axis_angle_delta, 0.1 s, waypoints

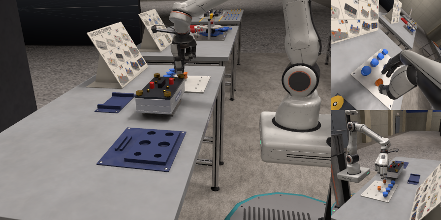R 546 -224 83, -1 1 -100, 17 -99 -1, 37, tips 21 37 177, 33 95 178, 9 96 178, -14 57 94, -31 56 85. Base. Camera 252 1203 468, 23 -90 -37, -97 -23 -4

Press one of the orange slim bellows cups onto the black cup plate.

position: 0.0 -0.1 -1.4; rotation: -0.94 -0.27 -0.20 0.8; gripper: 3.7; thumb: 0.0 0.0 0.0; ring: 0.0 -0.1 -0.1; little: 0.0 0.0 0.0
base: 0.0 0.0 0.0
